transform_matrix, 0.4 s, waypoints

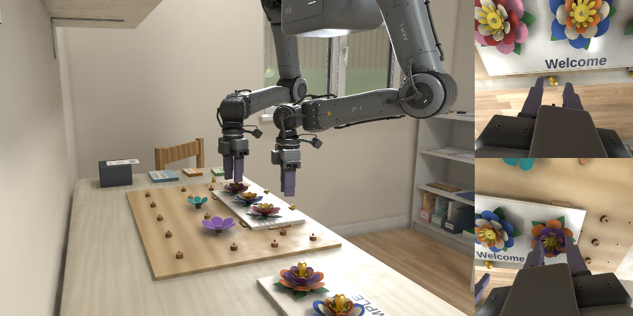R 250 -118 74, 1 0 -100, 32 -95 0, 38. L 143 41 63, 0 0 -100, -26 -97 0, 36. Base. Camera 657 1015 381, -34 -92 -20, -94 35 -1
right matrix: 0.948 0.319 0.008 0.250 0.319 -0.948 0.003 -0.118 0.008 0.000 -1.000 0.074; gripper: 0.038
left matrix: 0.967 -0.257 -0.002 0.143 -0.257 -0.967 -0.004 0.041 -0.001 0.005 -1.000 0.063; gripper: 0.036
base: 0.000 0.000 0.000

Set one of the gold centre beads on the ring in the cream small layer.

right matrix: 0.983 0.182 -0.003 0.374 0.182 -0.983 0.000 -0.214 -0.002 0.000 -1.000 0.090
left matrix: 0.967 -0.256 -0.002 0.143 -0.256 -0.967 -0.004 0.042 -0.001 0.005 -1.000 0.063
